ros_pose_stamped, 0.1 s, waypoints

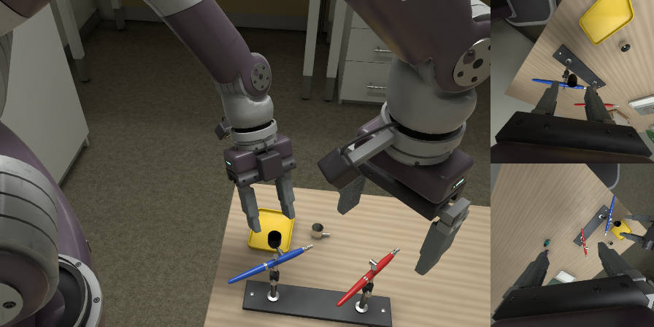R 396 -331 1136, 0 0 -100, 0 100 0, 94. L 413 -135 966, -10 -41 -91, 97 -24 1, 50. Camera 78 -477 1534, 46 56 -69, 76 -64 -1
right_pose: {position: {x: 0.3955, y: -0.3313, z: 1.1363}, orientation: {x: 0.000, y: -1.000, z: -0.001, w: 0.001}}
right_gripper: {position: 0.0940}
left_pose: {position: {x: 0.4128, y: -0.1353, z: 0.9657}, orientation: {x: 0.770, y: 0.600, z: -0.169, w: 0.135}}
left_gripper: {position: 0.0497}

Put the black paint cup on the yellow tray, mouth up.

right_pose: {position: {x: 0.3954, y: -0.3311, z: 1.1366}, orientation: {x: 0.000, y: -1.000, z: 0.000, w: 0.001}}
left_pose: {position: {x: 0.4127, y: -0.1351, z: 0.9647}, orientation: {x: 0.768, y: 0.603, z: -0.168, w: 0.137}}
